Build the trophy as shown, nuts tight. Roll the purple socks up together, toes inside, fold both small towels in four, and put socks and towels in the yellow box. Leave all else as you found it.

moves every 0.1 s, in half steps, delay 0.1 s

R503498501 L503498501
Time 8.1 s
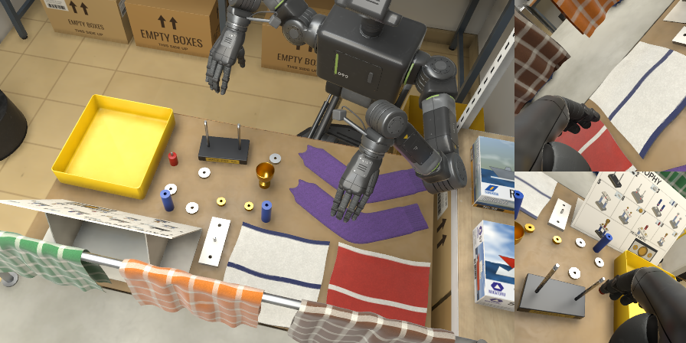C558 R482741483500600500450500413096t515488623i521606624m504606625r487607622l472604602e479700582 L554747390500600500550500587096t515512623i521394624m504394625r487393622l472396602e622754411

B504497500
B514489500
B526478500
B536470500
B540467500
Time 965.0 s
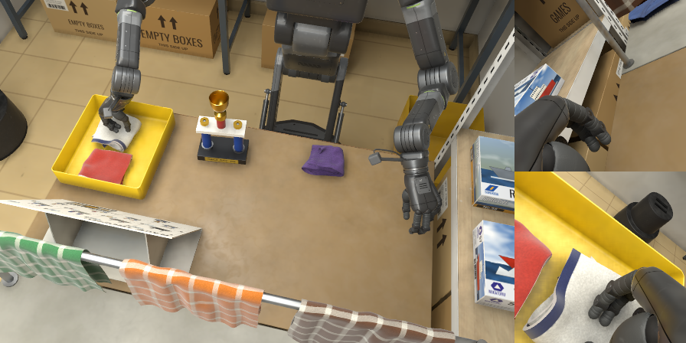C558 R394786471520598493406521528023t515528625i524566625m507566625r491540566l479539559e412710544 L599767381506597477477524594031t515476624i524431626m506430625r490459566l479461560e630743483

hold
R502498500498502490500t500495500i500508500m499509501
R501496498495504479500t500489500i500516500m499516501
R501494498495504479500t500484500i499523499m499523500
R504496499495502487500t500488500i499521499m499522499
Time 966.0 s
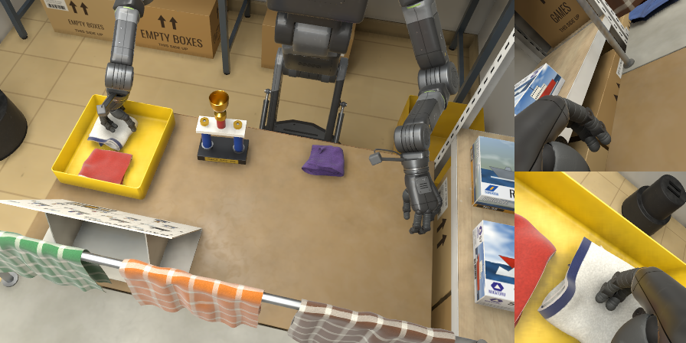C558 R396784470529595490409531529063t515511625i523589624m506589624r491540566l479539559e412710544 L600767381506597477477524594031t515476624i524431626m506430625r490459566l479461560e630743483

R510504498507500519500i501500500m501502501
R512504497506500523500i500499500m501500501
R514506497507500527500i500498501m500499501e507512478
R514508497509500529500i500496501m500498501
R514510497509500531500i500495501m500497501
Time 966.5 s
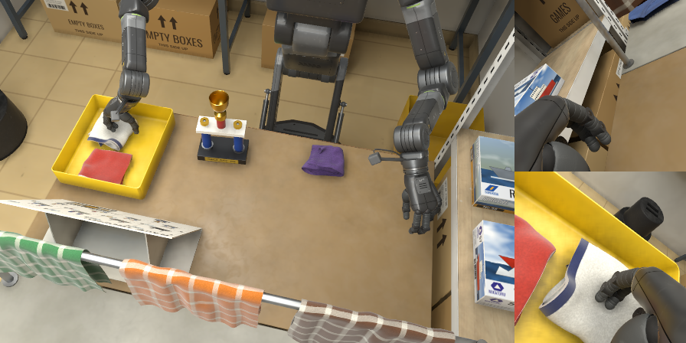C558 R398786470512599495406513530063t515511625i524589625m507589625r491540566l479539559e413712541 L599767381506597477477524594031t515476624i524431626m506430625r490459566l479461560e630743483

R513508495509500529500i500495500m500496500
R512508497509500527500i500496500m500496500
R508506498505500519500i500496500m500495500
R506504499503500512500m500496500
Rm500496500
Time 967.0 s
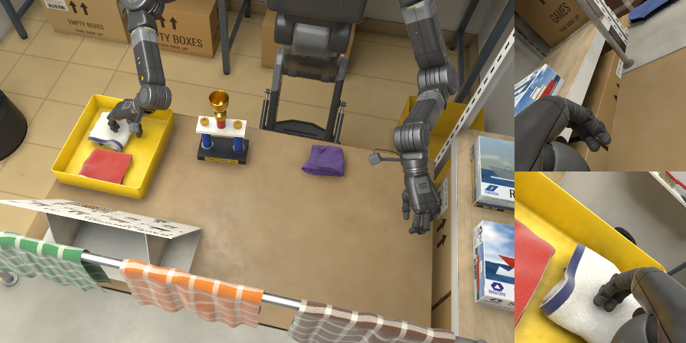C558 R399788470489599503405489530059t515511625i524584625m507585626r491540566l479539559e417717535 L599767381506597477477524594031t515476624i524431626m506430625r490459566l479461560e630743483

Ri500498500m500497499
Rm500497499
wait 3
R500498502t500504500i500495500m500495500
R500498500500500498500
R498498500t500504500i500495500m500495500
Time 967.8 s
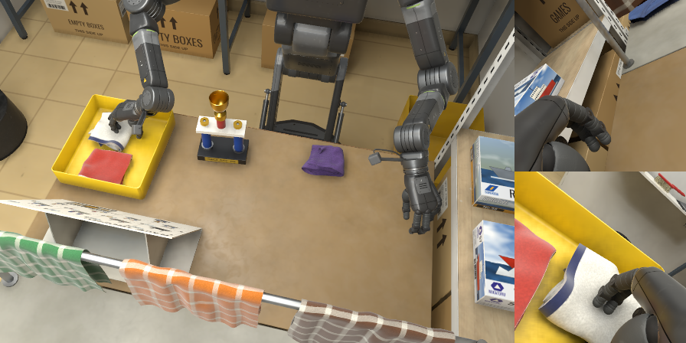C558 R399788469487599504406487530054t515512625i524581626m507581625r491540566l479539559e417718534 L599767381506597477477524594031t515476624i524431626m506430625r490459566l479461560e630743483

R497498503t500504500i500495500m500495500
R495500503500500502500t500504500i500494500m500495500
R495500503t500504500i500494500m500495500
R497500503501500504500t500504500i500494500m500495500
R497498503t500505500i500493500m500495500
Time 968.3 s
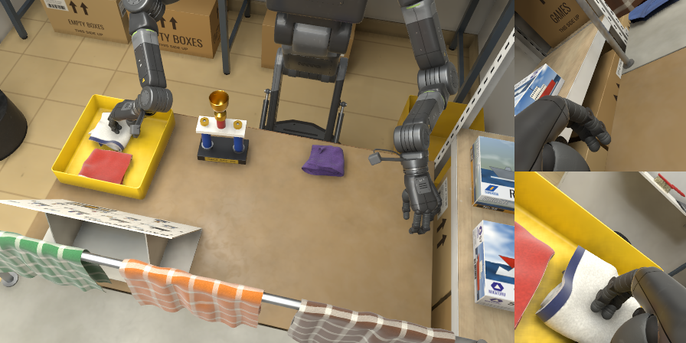C558 R398788470487599504406487530041t515518625i524574626m507574625r491540566l479539559e417718534 L599767381506597477477524594031t515476624i524431626m506430625r490459566l479461560e630743483

R497498503501500504500i500493499m500495500
R497498503501500504500t500505500i500493499m500495500
R497500503501500506500t500505500i500493500m500495500
R497500503501500506500t500505500m500495500
R497498503501500506500t500506500i500494500m500495500
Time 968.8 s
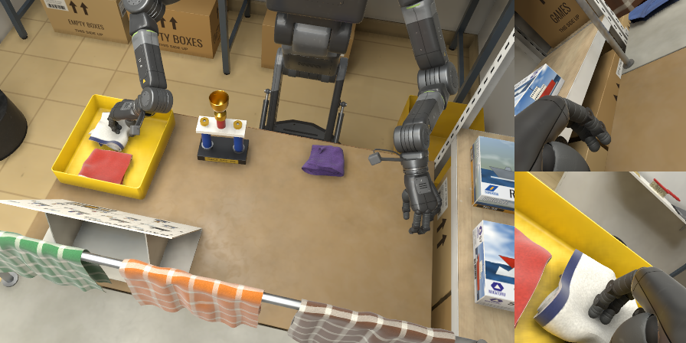C558 R396788470484599505406483530027t515524625i524566626m507568625r491540566l479539559e417718534 L599767381506597477477524594031t515476624i524431626m506430625r490459566l479461560e630743483

R495498503502500508500t500506500i500493500m500495500
R495500503502500508500t500506499i500492499m500494499
R495500503502500508500t500507499i499492499m500494499
R495500503502500508500t500507499i499492499m500494500
R497500503502500508500t499502499i499493499
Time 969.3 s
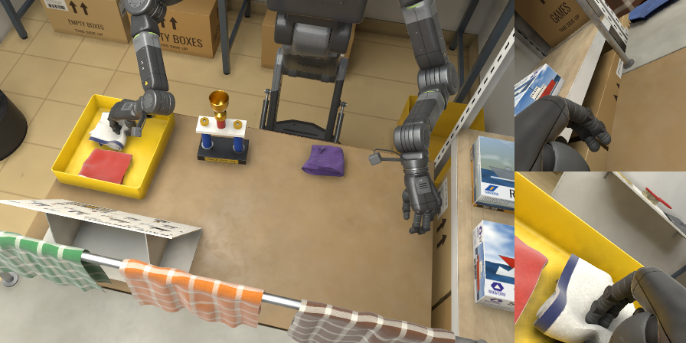C558 R395788471478597506407477530015t516529625i524557626m507562625r491540566l479539559e418719533 L599767381506597477477524594031t515476624i524431626m506430625r490459566l479461560e630743483

R497500503i500492499m500494500
R499500502i500493498m500493499
Ri499493498m500493499
Ri499496499m499493499
Ri499497499m499498499
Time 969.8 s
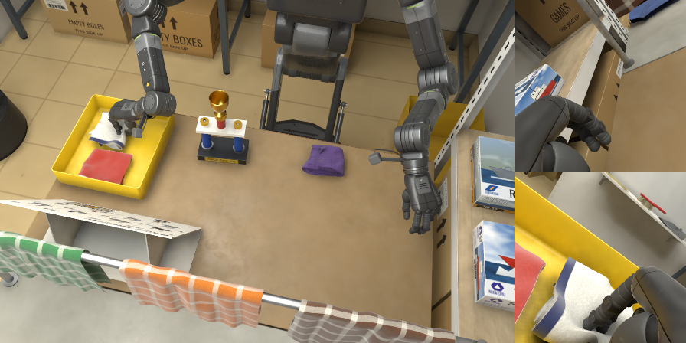C558 R394788471474596507408473530012t515526625i525549625m507555626r491540566l479539559e418719532 L599767381506597477477524594031t515476624i524431626m506430625r490459566l479461560e630743483

Rt501518496i497491497m499493496r500500498l500500499
Rt502530490i495485493m499487492r500500497l500500497
R502500501t503536485i493482491m498483490l501500497
R503496503r500500497
R501490504m497487493r499500497l501501498
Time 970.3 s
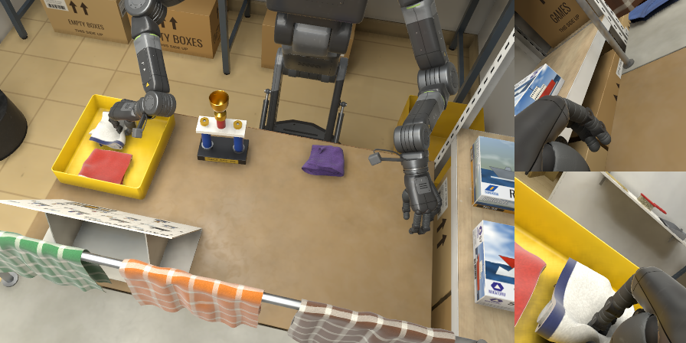C558 R394788470474596507408473530006t513529624i520549625m508552624r491540564l479539557e418719532 L599767381506597477477524594031t515476624i524431626m506430625r490459566l479461560e630743483

R500486502t504534486m496486492l500500498
R500480502m496485492r500500497l500500498
R499474502t504535486l500500498
R493466504i494483492m496484492r500501497l500501498
R489458505l500501498
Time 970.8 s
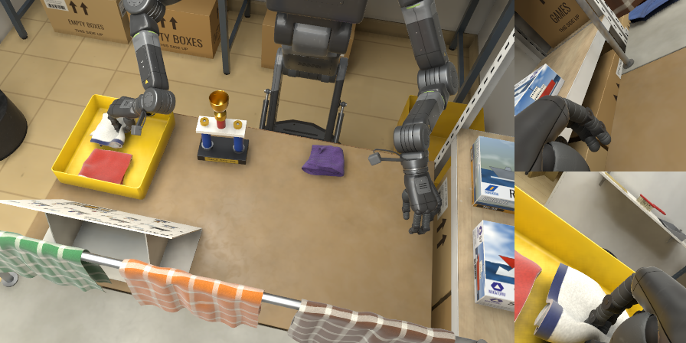C558 R394784471474596507408474530005t514530624i524548625m506552625r490540560l479539554e417718533 L599767381506597477477524594031t515476624i524431626m506430625r490459566l479461560e630743483

R485452506m499484491r500501498
R483448506t505536485m497484491r500501498l500501499
R487458505l500501499
R493476504t505536485r499501499
Rr499501499
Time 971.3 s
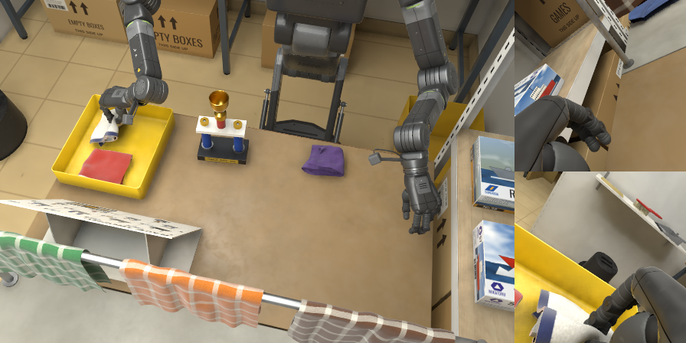C558 R390774472474596507408473530005t514530625i524548625m507551625r490542557l478541551e414713536 L599767381506597477477524594031t515476624i524431626m506430625r490459566l479461560e630743483

hold
R502498501r500501499
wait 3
R497488503
R491476504500498498500e491480506
R485460506
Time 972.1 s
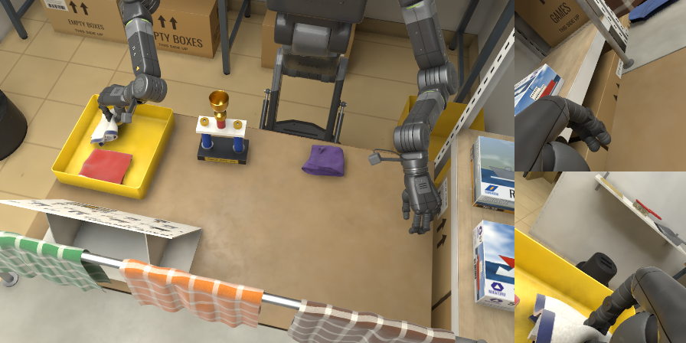C558 R389773472474596507408473530005t515530625i524548625m508551625r490543556l478541551e414712536 L599767381506597477477524594031t515476624i524431626m506430625r490459566l479461560e630743483

R480450509500496498500
R478446510
R476442510500496498500
R476442510499496496500
R474442510499496496500
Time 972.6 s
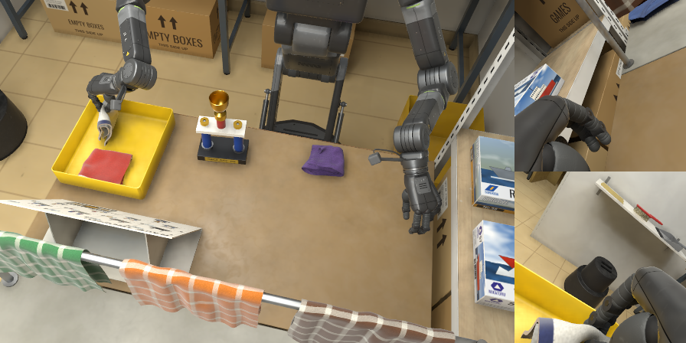C558 R384762474476597506407475527005t515529625i524548625m508551625r490543556l478541551e411705541 L599767381506597477477524594031t515476624i524431626m506430625r490459566l479461560e630743483

R474442510499496496500
R474442510499494496500
R476448510500494498500
R479456507500494498500
R485466506
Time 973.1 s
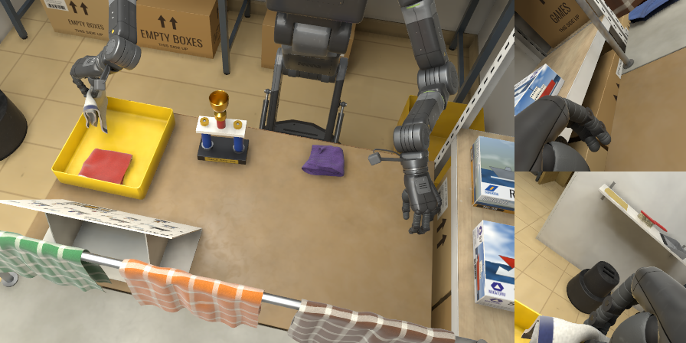C558 R377748476479598505405478523005t515529625i524548625m508551625r490543556l478541551e409698546 L599767381506597477477524594031t515476624i524431626m506430625r490459566l479461560e630743483

R491476504
hold
hold
hold
hold
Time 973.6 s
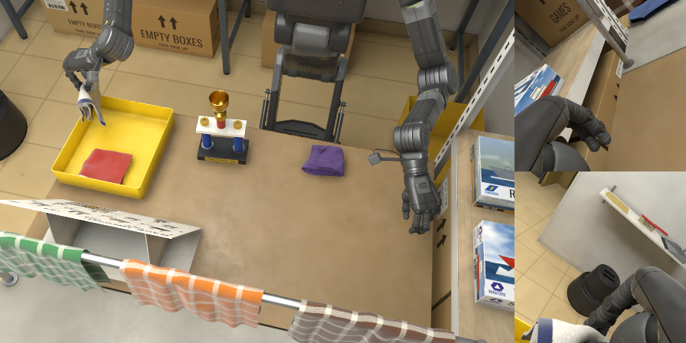C558 R375744476479598504405479522005t515529625i524548625m507551625r490543556l478541551e408696548 L599767381506597477477524594031t515476624i524431626m506430625r490459566l479461560e630743483

hold
hold
hold
hold
hold
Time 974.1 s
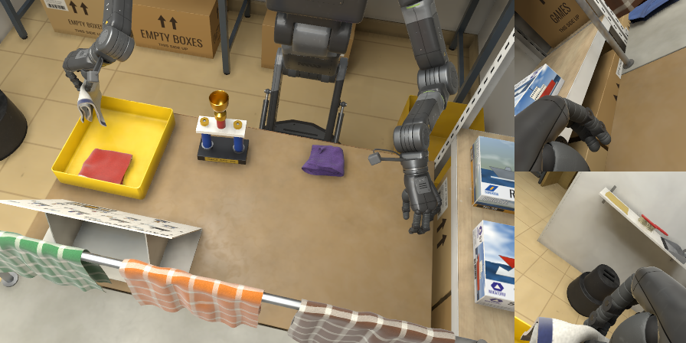C558 R375744476479598504405479522005t515529625i524548625m507551625r490543556l478541551e408696548 L599767381506597477477524594031t515476624i524431626m506430625r490459566l479461560e630743483

R502496501
hold
hold
hold
hold
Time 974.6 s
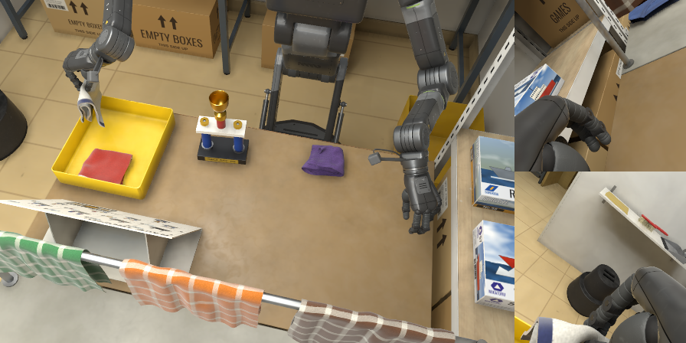C558 R375744476479598505405479522005t515529625i524548625m507551625r490543556l478541551e408696548 L599767381506597477477524594031t515476624i524431626m506430625r490459566l479461560e630743483

R491498504
R477498508
R459498510
R448498513499500502500
R442498514
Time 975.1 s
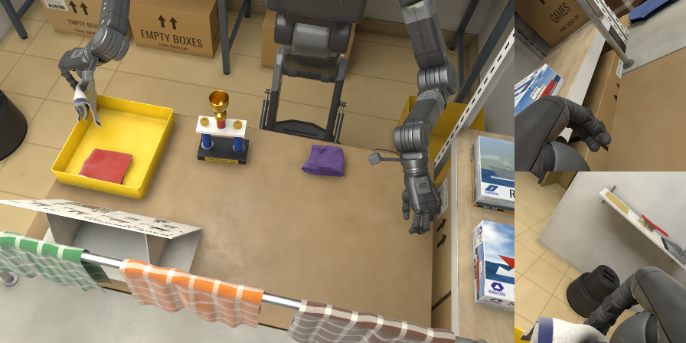C558 R370744477479598505405479522005t515529625i524548625m507551625r490543556l478541551e408695549 L599767381506597477477524594031t515476624i524431626m506430625r490459566l479461560e630743483

R442498514501498504500
R441498512
R441500512
R447506511499502504500
R453516509499502506500
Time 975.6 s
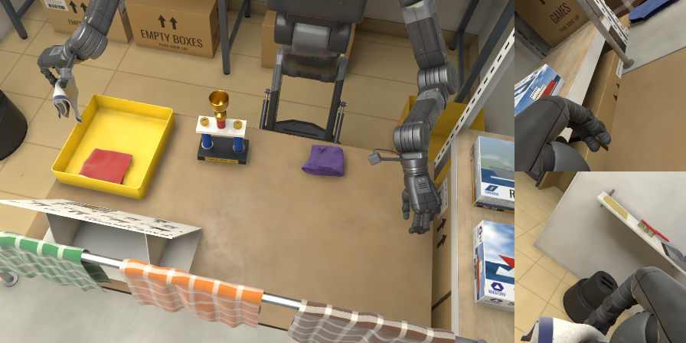C558 R355745480478597505405477521005t515529625i524548625m507551625r490543556l478541551e408695550 L599767381506597477477524594031t515476624i524431626m506430625r490459566l479461560e630743483

R465530507499502506500
R474542504502502508500e503512485
R494550499502504508500m497484491
R511548495502504510500
R533538492502504508500
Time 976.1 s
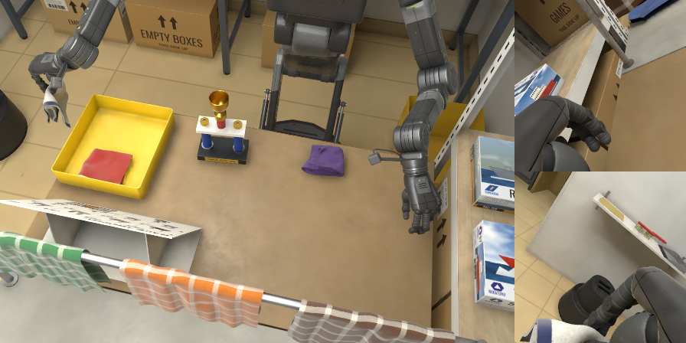C558 R346753482473596506407472523005t515529625i524548625m507551625r490543556l478541551e408698547 L599767381506597477477524594031t515476624i524431626m506430625r490459566l479461560e630744483

R549526490501502506500
R559514488499502504500
R561512487501502504500
R563510487
R563510487500502502500
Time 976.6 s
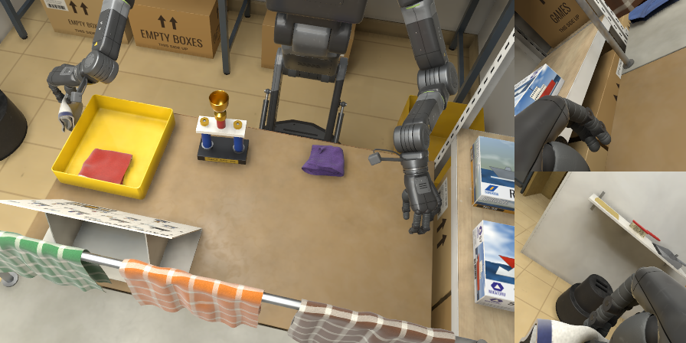C558 R357760479469595508409468525005t514530625i524548625m506551626r490543556l478541551e410702544 L599767381506597477477524594031t515476624i524431626m506430625r490459566l479461560e630744483

R561512489500502502500
R561518487
R557522488
R557524488
R553524491500500498500
